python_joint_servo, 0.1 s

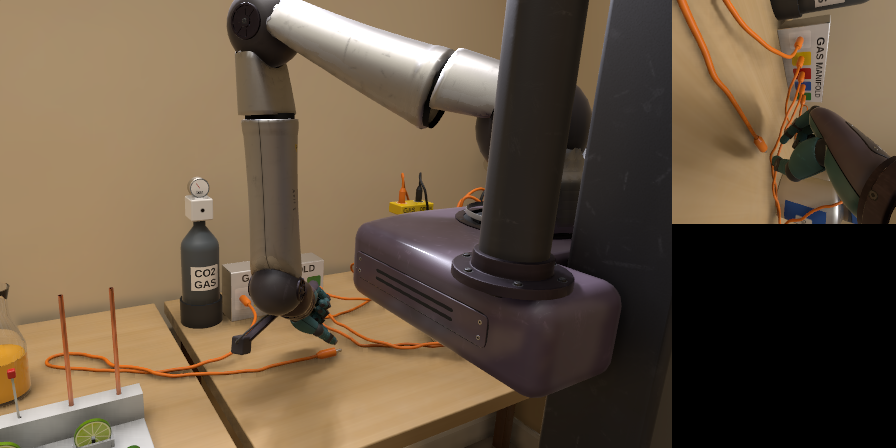R joints -34 73 1 111 80 -59 -53, 418 35 831, -4 -71 -70, 99 -10 4, 11, tips 15 29 124, 15 66 125, 6 44 74, -10 40 66, -22 39 60. Torso joints 813. Base. Camera -303 462 1253, 83 -50 -25, -51 -86 4
arm.servo_j([-0.600, 1.267, 0.023, 1.945, 1.401, -1.034, -0.917])
arm.gripper.move(0.011)
arm.move_thumb(0.015, 0.029, 0.124)
arm.move_index(0.015, 0.066, 0.125)
arm.move_middle(0.006, 0.044, 0.074)
arm.move_ring(-0.010, 0.040, 0.066)
arm.move_little(-0.022, 0.039, 0.060)
torso.move(0.813)
base.move(0.000, 0.000, 0.000)

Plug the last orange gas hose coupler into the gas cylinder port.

arm.servo_j([-0.598, 1.272, 0.022, 1.941, 1.396, -1.030, -0.914])
arm.move_thumb(0.016, 0.029, 0.124)
arm.move_index(0.014, 0.066, 0.125)
arm.move_ring(-0.010, 0.040, 0.065)
arm.move_little(-0.021, 0.039, 0.060)
